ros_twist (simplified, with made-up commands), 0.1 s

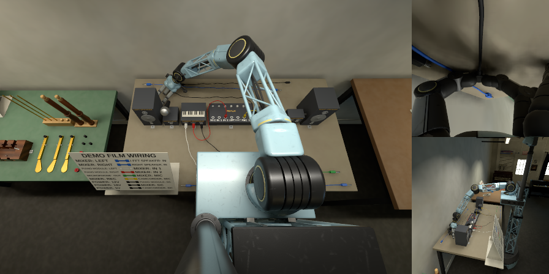R 789 471 6, 18 47 -87, -86 51 9, 7, tips 0 -18 155, 30 123 159, 0 11 155, -30 117 164. Base. Head 0 69. Camera -5 203 1113, 36 0 -93, 0 -100 0

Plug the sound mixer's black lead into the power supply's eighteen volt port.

twist: {linear: {x: 0.002, y: 0.002, z: 0.021}, angular: {x: 0.00, y: 0.00, z: 0.00}}
gripper: {position: 0.000}
thumb: {thumb_x: 0.000, thumb_y: 0.000, thumb_z: 0.000}
index: {index_x: 0.000, index_y: 0.000, index_z: 0.000}
middle: {middle_x: 0.000, middle_y: 0.000, middle_z: 0.000}
ring: {ring_x: 0.000, ring_y: -0.025, ring_z: 0.021}
cmd_vel: {linear: {x: 0.000, y: 0.000}, angular: {z: 0.00}}
head: {pan: 0.00, tilt: 0.00}
